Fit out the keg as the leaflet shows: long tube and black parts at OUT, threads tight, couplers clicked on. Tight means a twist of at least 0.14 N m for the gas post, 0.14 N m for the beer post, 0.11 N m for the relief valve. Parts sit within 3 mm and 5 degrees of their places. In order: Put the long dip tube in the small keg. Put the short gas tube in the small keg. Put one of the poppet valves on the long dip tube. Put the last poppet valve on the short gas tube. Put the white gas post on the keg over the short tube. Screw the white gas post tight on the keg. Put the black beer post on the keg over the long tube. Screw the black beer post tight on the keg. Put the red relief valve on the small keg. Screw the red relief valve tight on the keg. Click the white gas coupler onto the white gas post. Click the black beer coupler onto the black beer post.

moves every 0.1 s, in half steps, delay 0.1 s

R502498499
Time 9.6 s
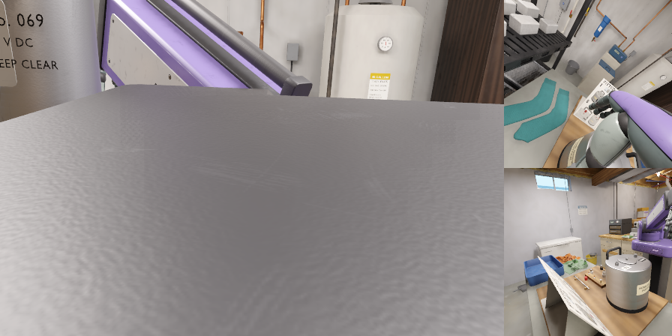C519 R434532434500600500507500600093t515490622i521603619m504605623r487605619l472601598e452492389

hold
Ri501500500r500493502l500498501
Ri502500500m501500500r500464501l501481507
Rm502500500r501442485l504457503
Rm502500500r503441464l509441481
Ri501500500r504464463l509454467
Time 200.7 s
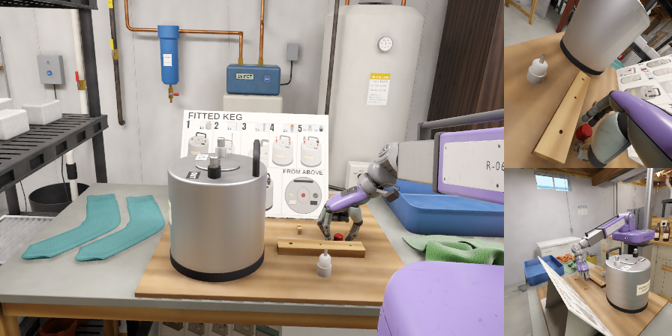C519 R554615462501600500401501517033t515524622i524572623m506572623r492531578l482532570e583558437

Rt500505500i500496500m500496500
Rt500506500i500495500m500495500
Rt500506500i500494500m500495500
Rt500505500i500494500m500495500
Rt500505500i500494500m500495500
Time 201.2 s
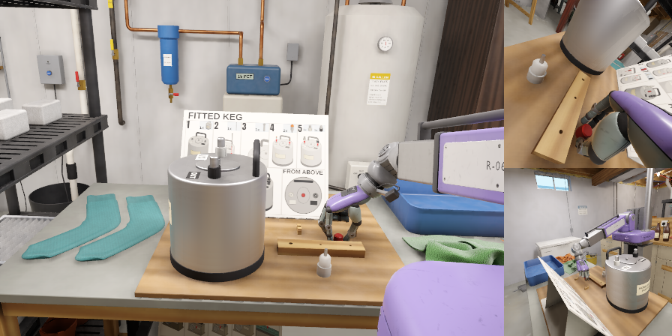C519 R554615462501600500401501517020t515530622i524565623m506566623r492531578l482532570e583557437

Rt500505500i500495499m500495500
Rt500501499i500499500m500495500
Rt500505498i500498500m500498499
Rt501511496i499495499m500496498r500499497l501499498
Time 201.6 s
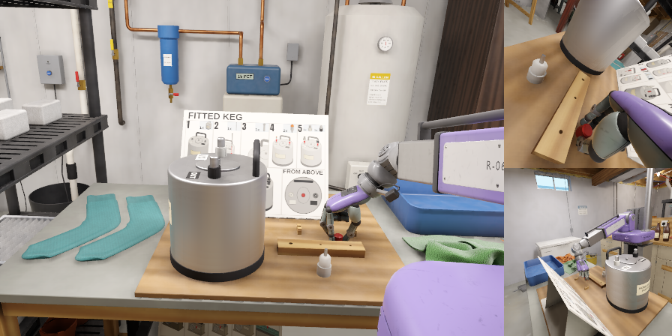C519 R554615462501600500401501517017t515531622i524563623m506562624r492531578l482532570e583557437

Rt502515495i499493499m500495497r500499496l501499496
Rm500494497r500499496l502499496
Ri499492498m500493497r500499496l502500496
Rt502514495r500499496l502500496
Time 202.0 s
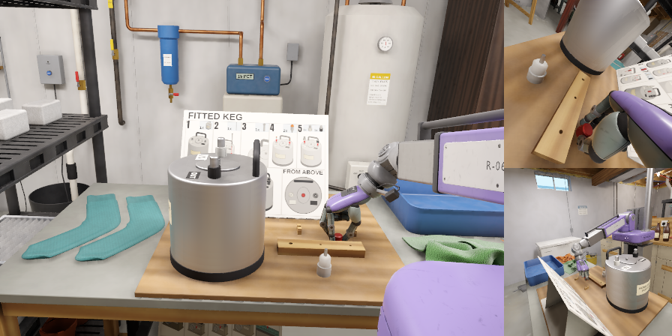C519 R554615462501600500401501517014t515533622i524562623m506562623r492530574l483531565e583557437

R500484497r500499496l501499496
R499462496t502515495r500499496l500499496
R493434490m499493497r500499496l500499496
R485410483i498492498r500499496
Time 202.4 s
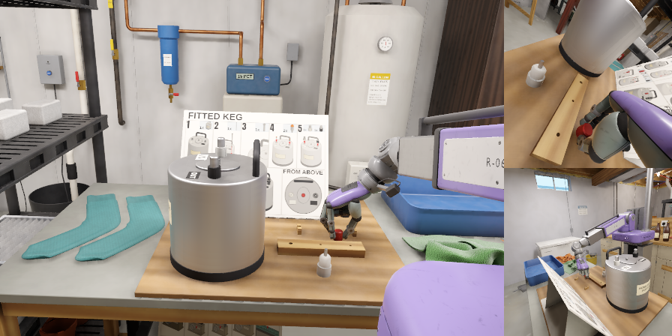C519 R554609462501600500401501517014t515533622i524562623m506562623r492529569l483530560e582552436

R476394478m499492497r500499496l500501498
R470390475
R464392474
R460396472r500501498l501500499
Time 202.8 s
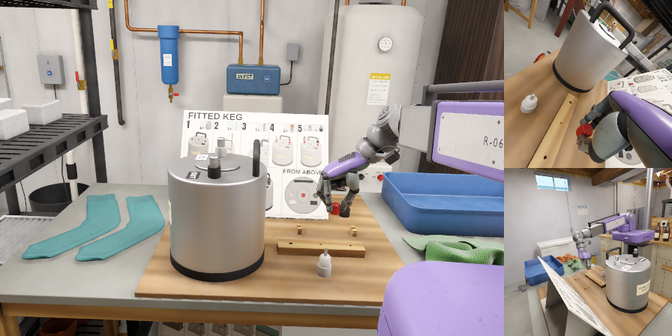C519 R548588457501600501401501517014t515533622i524562623m505562622r492528566l483531558e577534431

R456396473
R450398472
R446400473m500494498r499501497
R440404472
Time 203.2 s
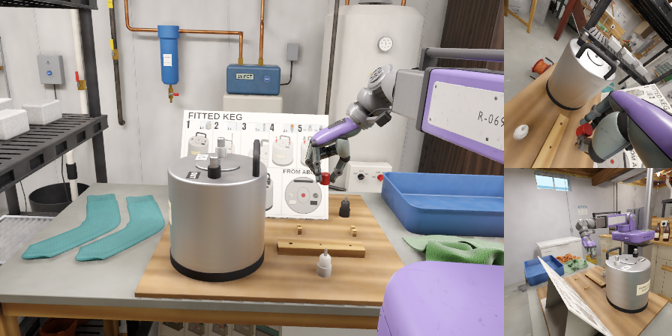C519 R538568452501600501402501517014t515533622i524562623m505562622r492529565l484531556e569518426

R433408472
R427414474
R419420477
R413428479
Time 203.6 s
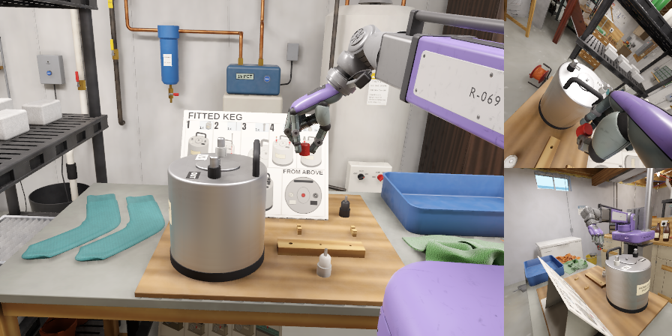C519 R524551447502600500402501517014t515533622i524562623m505562623r492529564l483531556e558504421

R406440479500496503500
R400454481500488503500
R396472486500478503500
R391494493500470503500
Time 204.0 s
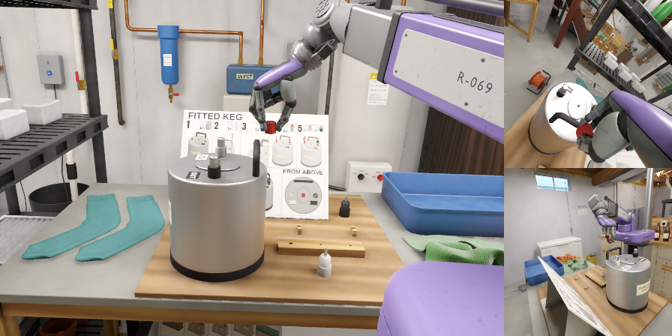C519 R504542444501600500400501510014t515533622i524562623m505562623r492529564l483531556e541496422

R396520496500466503500
R406548499500466503500
R430562502500470503500
R458562503500478503500
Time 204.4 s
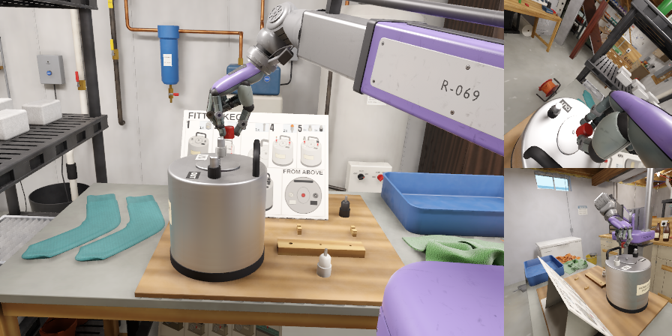C519 R485549444501600500401501488014t515533622i524562623m505562623r492529564l483531556e524502429

R483544500500486503500
R496522498
R502504499
hold
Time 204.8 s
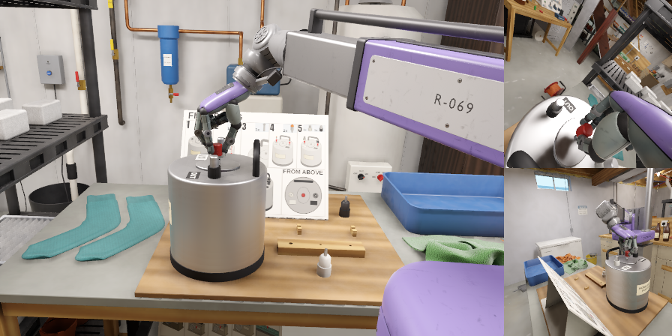C519 R482555444500600500402499481014t515533622i524562623m505562623r492529564l483531556e521507431

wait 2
R504504499502500503500
R506508501504500505500
R506508501504500505500
R503506500
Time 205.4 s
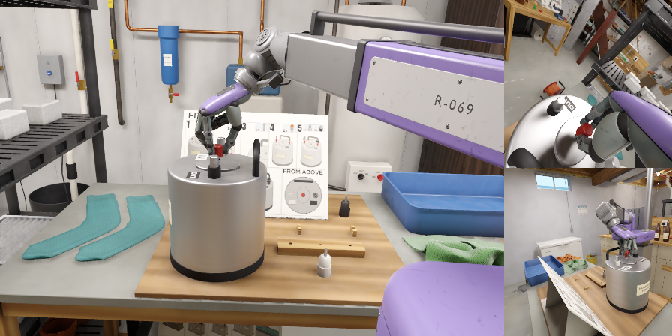C519 R483557444497600501402498481014t515533622i524562623m505562623r492529564l483531556e523509430

R502510499500500497500
R499516498497500492500
R499514498496504495500
R500506497499514498500
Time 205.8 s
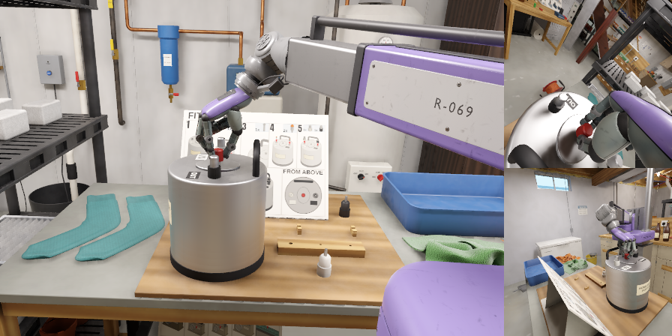C519 R483559444500600500402500482014t515533622i524561623m505561623r492529564l483531556e521511431

R500500497500548500500
R502500499499586498500
R502500499500610500500
R502500499503614500500
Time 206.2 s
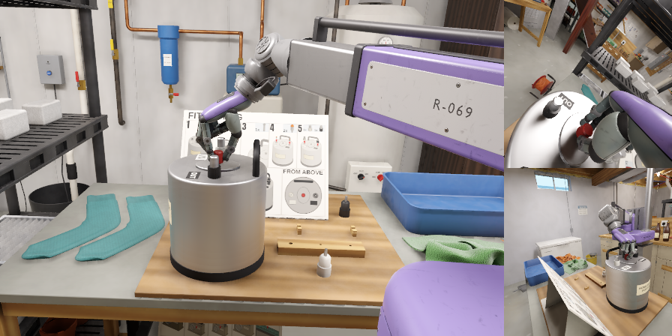C519 R483560444501600499402501520013t514533622i524561623m505561622r492529564l483531556e523511419

R502500499503616500500
R502500499503616500500
R502500499503614500500
R502500499502614499500
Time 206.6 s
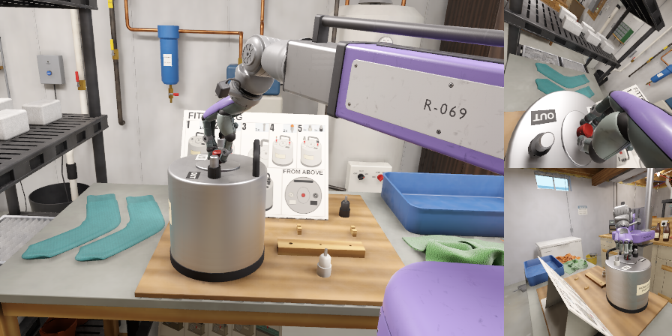C519 R482560444500600499445501583013t514533622i524561623m505561622r492529564l483531556e515511402

R502500499502614499500
R503500500502616499500
R503500500502616499500
R503500500500616497500i498491498l500500501
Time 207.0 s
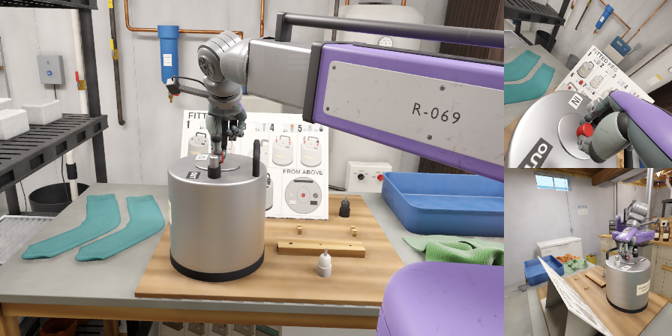C519 R482560444499600499518501598013t514533622i524561623m505561622r492529564l483531556e497511399

R503500500500616497500
R503500500500614497500
R503500500499616498500
R503500500499608498500
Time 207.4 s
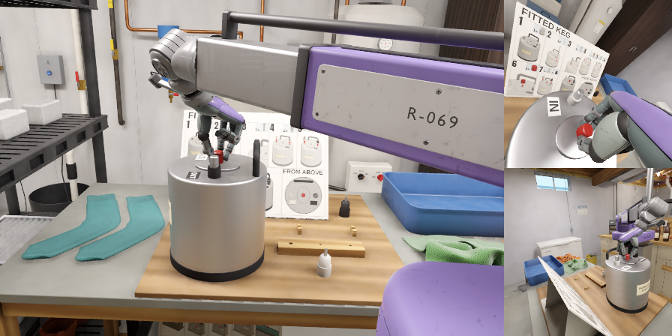C519 R482560444499600500582501557013t514533622i524561623m505561622r492529564l483531556e479511410

R503498500499572498500
hold
hold
R503498498
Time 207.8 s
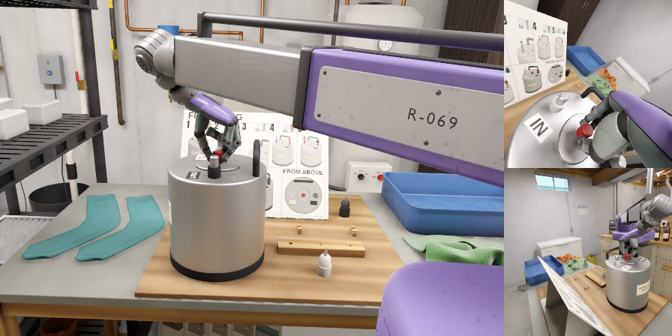C519 R482560444500600500598500519013t513533622i524560622m505561622r492529564l483531556e475511418

hold
Rt502508498i499496499m500497499r500500499
Rt499500500i500499500m500501500r500500499l500500499
R503498498500496500500i500501500r499500500l500500499
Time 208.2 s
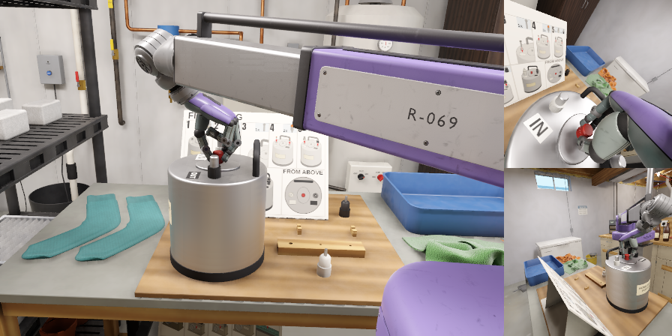C519 R482560444500600500598500519015t513532622i524561623m505561623r492529564l483531556e475511418

R503498498500486500500t500500499m500501500r499500500l500500501
R502496499500460500500t500500499i500501500m500501500r500500501l500500501
R502496499500422500500t500499500i500501500m500502500r501500500
R503496498500394500500t500496500i500506500m500505500r501500500l501500501
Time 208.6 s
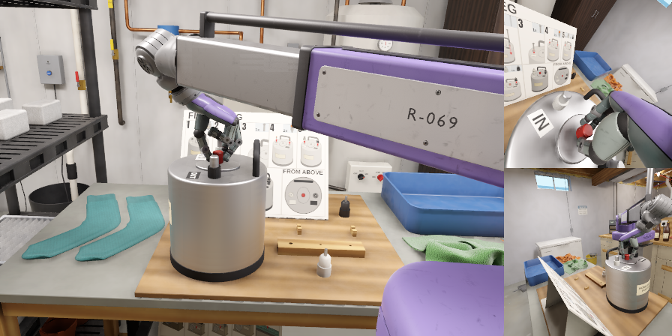C519 R482560445500600499590500544018t513530622i524562623m505563623r492529565l482531556e478510412

R503498498501382502500t501495500i500507500m500506500r500500503l501500505
R503498498501380502500t501497500i500505500m501504500r499501510l500500509
R502498499501378502500t501500500i500501500m501501500l500500506
R502496499501380502500r500501506l500501508
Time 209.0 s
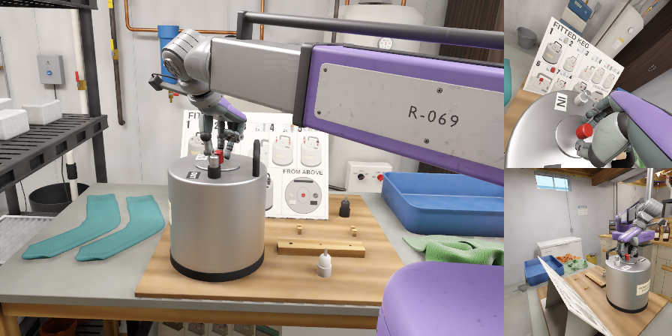C519 R482560444501600498531501595028t514526622i524569623m506568623r491530573l482531563e495511400

R502496499502380503500t501501500r500502504l500502507
R504496499502380503500r500501503l500501503
R504496499502380503500l500501502
R503496500501380504500r500500501l500501502
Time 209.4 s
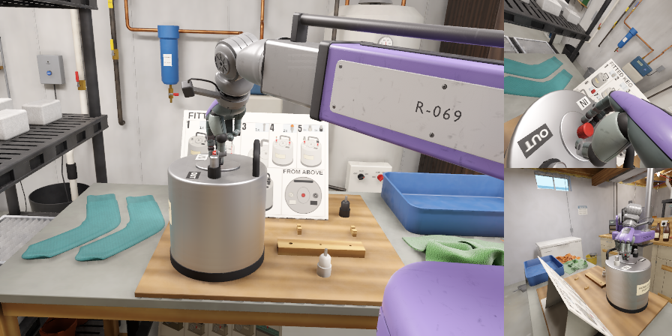C519 R483560444502600499452502588026t515527622i524568623m506568623r492531577l482532568e514511402

R501496502501380504500
R502496503500380503500
R502496503498382504500l500500501
R503496500498380504500
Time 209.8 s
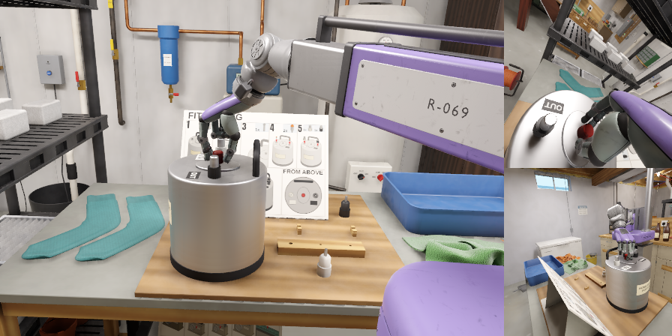C519 R482560444502600500403502525026t515527622i524568623m506568623r492531578l482532570e522511419

R503496500498382504500
R503496500498412501500
R501496502498456501500
hold
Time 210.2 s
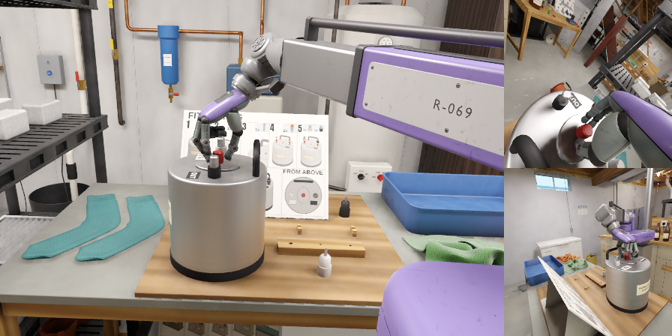C519 R482560444500600501406501467026t515527622i524568623m506568623r492531578l482532570e520511434

hold
hold
Rt500502500i500499500m500499500
Rt500506500i500495500m500496500
Rm500496500
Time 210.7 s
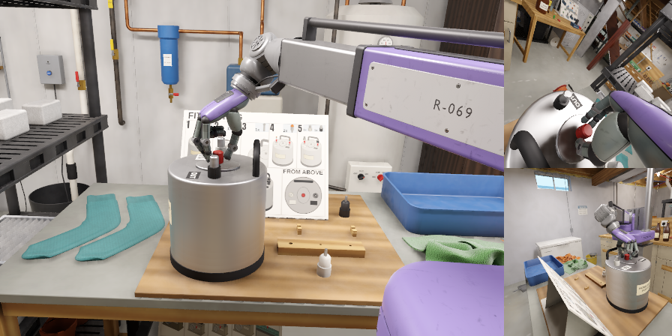C519 R482559444500600500406500467022t515529622i524566623m506567623r492531578l482532570e520511435

Rt500505499i500494499m500495500
R502498499500502500500t500500499i500495499m500495500
R502498499500508500500i500501500m500495500
R503498498500520500500t500506498i499500500m500499499r500500499
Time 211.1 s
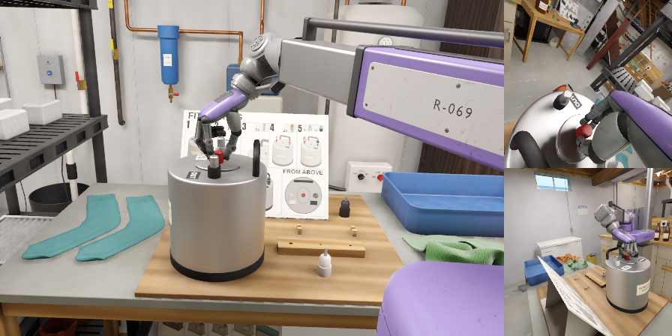C519 R482560444500600500405500469017t515530622i524562623m506562623r492531578l482532570e520511434

R503498498500536500500t501513496i499497499m500497498r500499496l501499497
R503498498500568500500t501512497i499496499l502499496
R500496497500596500500t502509498r500499496
R500496497500612500500t502510497i499495499m499496498r500499496l502499496
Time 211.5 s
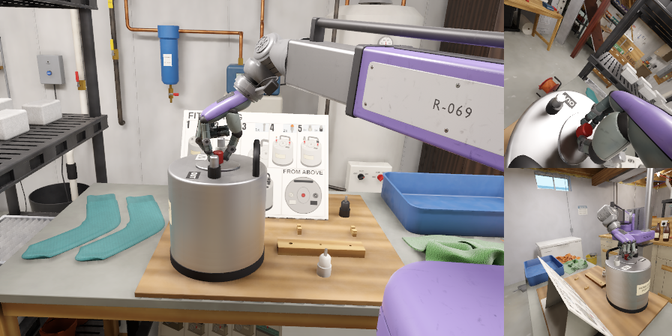C519 R483560444501600499401501510015t514533622i524562623m507562623r492530575l483531567e523511424

R500496497503616500500t503512496i499494499m499495498r500499496l501499496
R500496497503618500500t503514496i499493499m500494498r500499496l501499496
R500496497503616500500t503515494i499493498r500499496l501499496
R500496497503618500500t504517494i499491498m500493497r500499496l501500497
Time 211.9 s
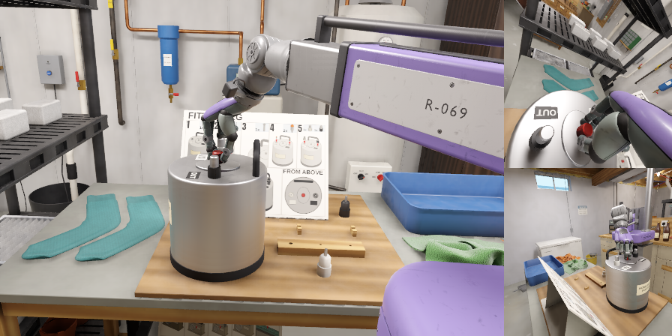C519 R483560444500600498437501577014t514533622i524562623m506562622r492529571l484530561e518511405

R500496500503618498500r500499496
R500496500503616498500t504516494m499492497r500499496l500501498
R500496500502618499500r500500496
R500496500502618499500
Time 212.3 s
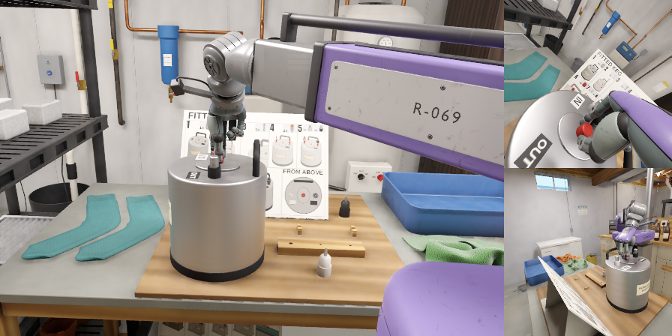C519 R483560444499600499511501599013t514533622i524561623m506561622r492528567l483530558e501511398

R501496502500618497500
R501496502500616497500i498492498m500494497r500500497l500500499
R503496500500616497500
R503496500499616498500
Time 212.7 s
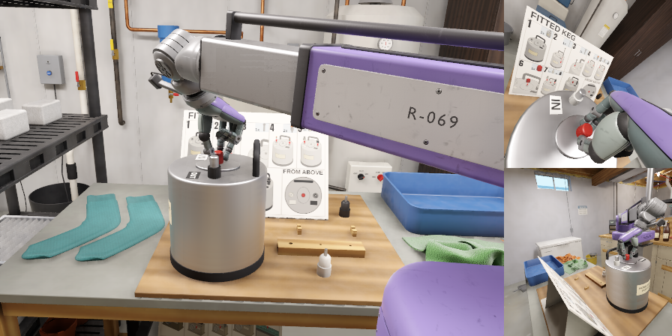C519 R482560444499600500578501562013t514533622i524561623m506561622r492528565l483531556e483511407

R503496500499612498500
R503494500498574497500
R503494500498532497500
hold
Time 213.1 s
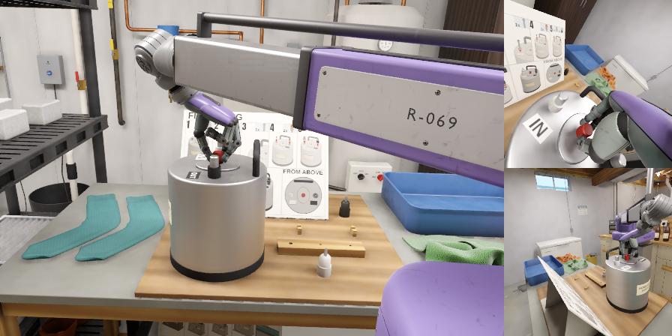C519 R482560444500600500599500515013t514533622i524561623m506561622r492528564l483531556e474511419

hold
R504496499500500500500t503513495i499494498m500496498
R504496499500498500500t501504499i499498500m500499500
R504496499500490500500t500499500i500501500m500501500r500500501
R502496499500476500500r500500501
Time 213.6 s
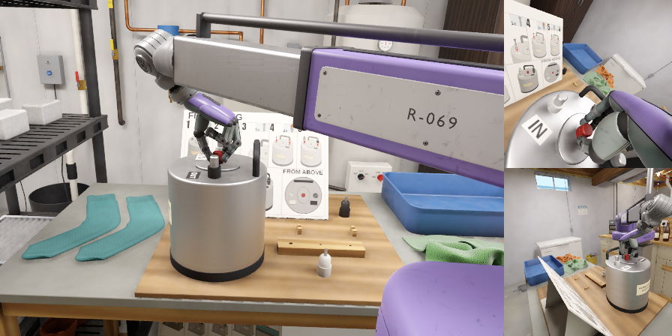C519 R482560444500600500599500515015t514532622i524562623m506561622r492528564l483531556e474511418

R502498499500442500500i500501500m500501500r500500499
R502498499500408500500t500500499i500501500m500501500r500500499
R503498498500386500500t500498500i500503500m500503500
R503498498501380502500t500496500i500506500m500506500r500500503l500500503
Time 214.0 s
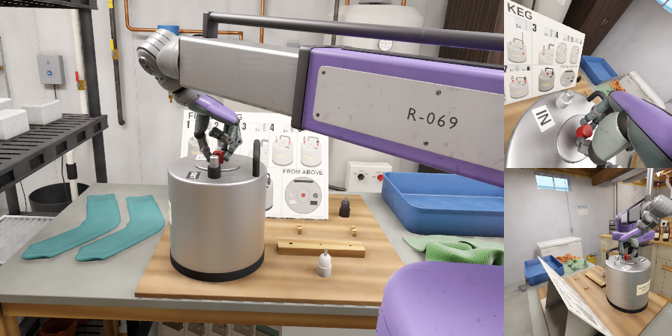C519 R482560444500600499583500556019t514530622i524563623m505563622r492528565l483531556e482511407

R503498498501378502500i500505500l500500508
R503498498501380502500t500498500m501502500r499502507l500500506
R502498499501380502500r499501506l499501509
R502496499502380503500t501500500r499501505
